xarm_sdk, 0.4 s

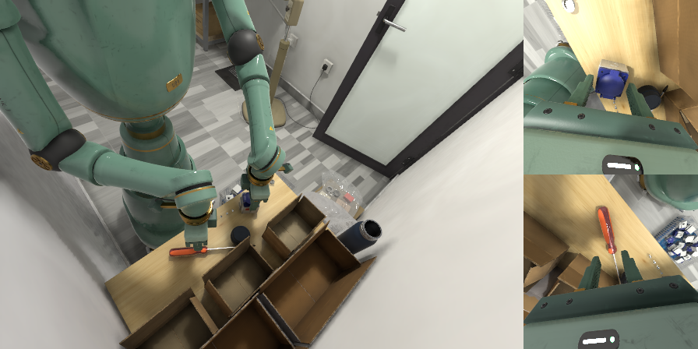R 378 -248 840, 9 -11 -99, -56 82 -14, 38. L 440 -53 813, 0 0 -100, 57 -82 0, 60. Base. Camera 504 -407 1461, -9 57 -82, 88 43 20
right.set_servo_cartesian([377.7, -247.8, 839.8, -172.0, 0.6, -145.6])
right.set_gripper_position(290)
left.set_servo_cartesian([440.0, -53.5, 812.7, 179.9, 0.3, 34.5])
left.set_gripper_position(461)
base.move(0.0, 0.0, 0.0)

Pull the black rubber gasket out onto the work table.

right.set_servo_cartesian([377.6, -247.8, 839.8, -172.0, 0.6, -145.5])
left.set_servo_cartesian([440.1, -54.0, 810.4, 179.9, 0.3, 34.5])
left.set_gripper_position(152)
